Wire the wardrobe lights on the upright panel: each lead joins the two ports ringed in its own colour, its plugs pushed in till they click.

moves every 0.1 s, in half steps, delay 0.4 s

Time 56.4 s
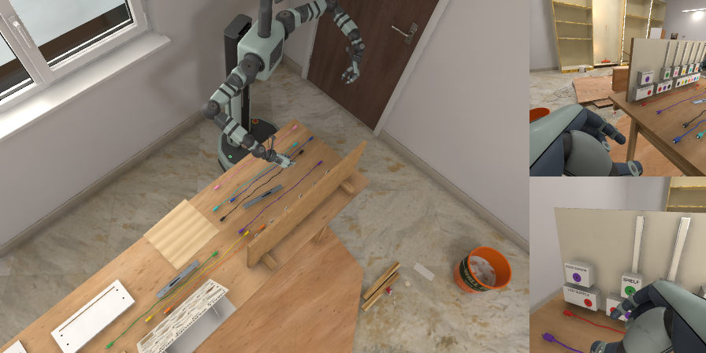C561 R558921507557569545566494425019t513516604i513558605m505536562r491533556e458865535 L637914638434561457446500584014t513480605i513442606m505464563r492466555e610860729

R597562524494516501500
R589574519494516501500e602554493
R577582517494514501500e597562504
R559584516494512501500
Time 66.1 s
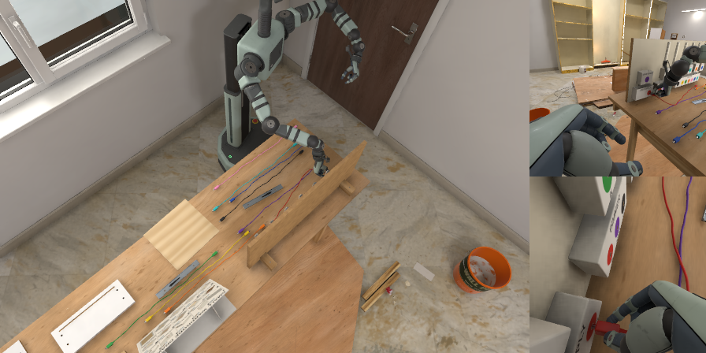C561 R605956504577561482437569464000t506533602i514549605m505538553r491536547e526891539 L636914639434561457446501584014t513480605i513442606m505464563r492466555e610860729

hold
hold
R517494499
R521492498
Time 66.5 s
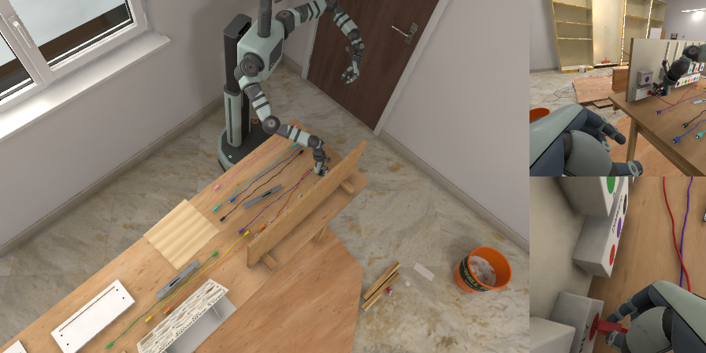C561 R606956504577561482437569464000t505533602i514550606m505538553r491536547e526891539 L636914638434561457446501584014t513480605i513442606m505464563r492466555e610860729

R524492496
R526490495
R527490497
hold
R522490499
hold
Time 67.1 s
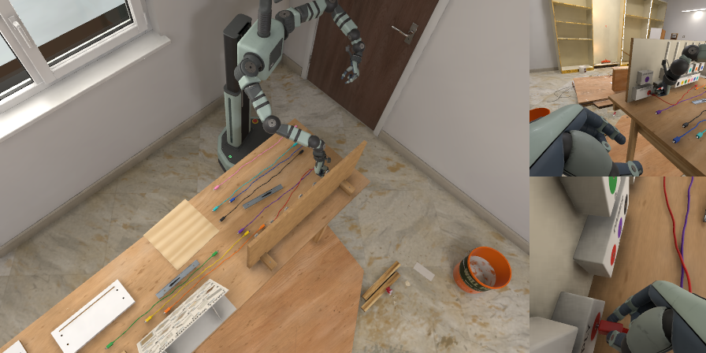C561 R607956504577561482437569464000t505534602i514551606m505538553r491536547e528890540 L636914639434561457446501584014t513480605i513442606m505464563r492466555e610860729

hold
R513494499t509518492i505474488
R504496500t503506498i501490497
R501498502t500499500i501500500
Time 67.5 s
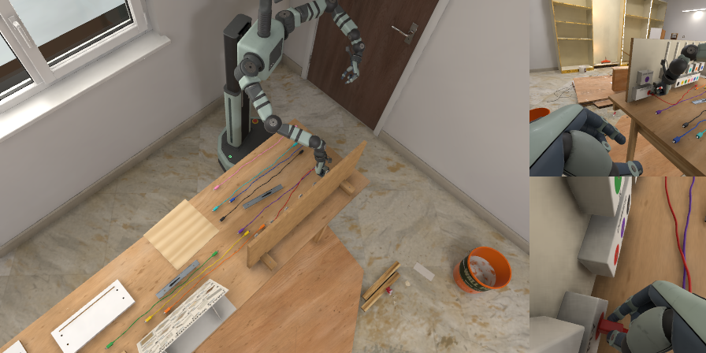C561 R607956503576562482436568464000t504535601i513552606m505538553r491536547e529890540 L636914638434561457446500584014t513480605i513442606m505464563r492466555e610860729

R499498503i500501500
R491490504t501499500
R481478506499498498500i500500499
R467466514496490500500t500497500i500501499
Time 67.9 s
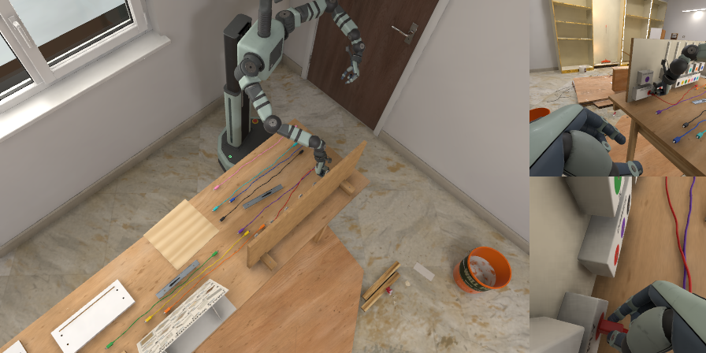C561 R607956503577561482437569464000t504534602i513552606m505538553r491536547e527891539 L637914638434561457446500584014t513480605i513442606m505464563r492466555e610860729

R455458522491482499500t502492501i500504499m500499502r500499502
R446462527484470498500t505489502m500499503r500499504e423498472
R444468531478458499500t507490502m500500505r500499504e410496473
R446478536474452500500i500501500m500500505r500499505
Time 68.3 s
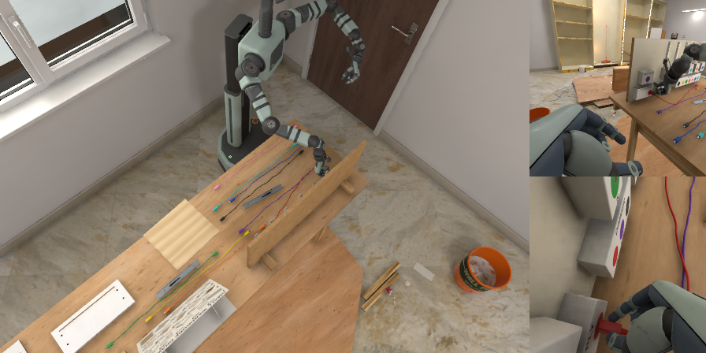C561 R605953504578560482438569463001t504533602i513555606m505538553r491536547e521890536 L637914638434561457446500584014t513480605i513442606m505464563r492466555e610860729

R449484539471450499500t504497501m500500505r500499505
R453490542473450498500m500499504
R453494542473450498500t501499501m500499503
R455498541473452498500m500500502
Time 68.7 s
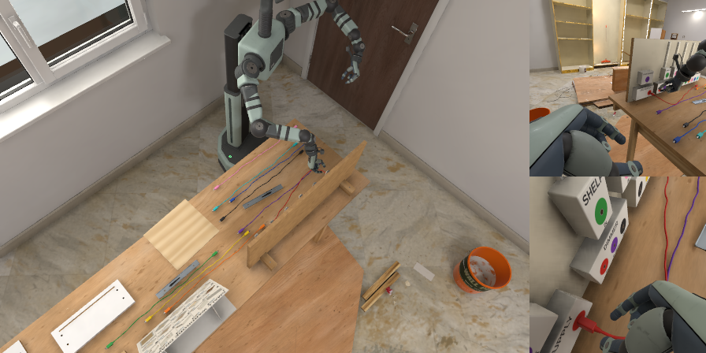C561 R594945510581558494450563440013t510522603i513559605m505537557r491535551e503888530 L637914639434561457446500584014t513480605i513442606m505464563r492466555e610860729

R456502540473452498500
R460506539473450498500
R463508540473450498500
R463510540471450499500
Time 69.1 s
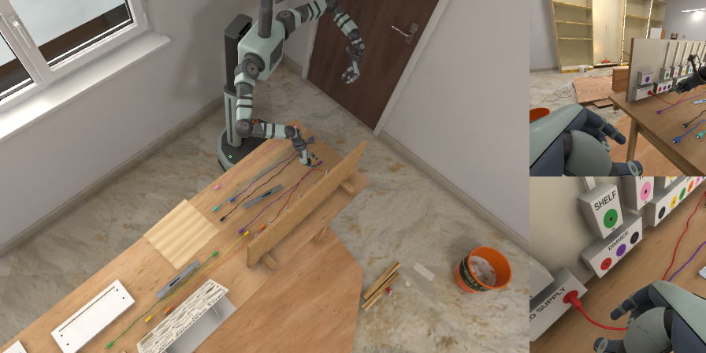C561 R585944519580558512477549416015t512520604i513559605m505536561r491534555e486883529 L637914638434561457446500584014t513480605i513442606m505464563r492466555e610860729

R464512537471450499500
R466516537473452498500
R469522535473452498500
R471528534473452498500
